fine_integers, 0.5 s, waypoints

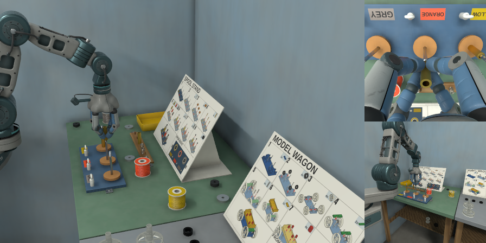R 537 43 935, -1 1 -100, 54 84 0, 9, tips 0 -14 157, 15 0 157, 0 15 157, -14 0 157. Base. Camera 698 -1315 1544, 8 92 -39, 100 -9 0
53660,4282,93535,-8855,-30009,-126,947,0,-1392,15678,1491,0,15687,0,1455,15683,-1357,0,15703,0,0,0

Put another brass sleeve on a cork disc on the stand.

53684,4296,92236,-8856,-30016,-134,0,0,-434,15215,-309,0,14687,100,-145,14783,324,0,14795,1,1,0
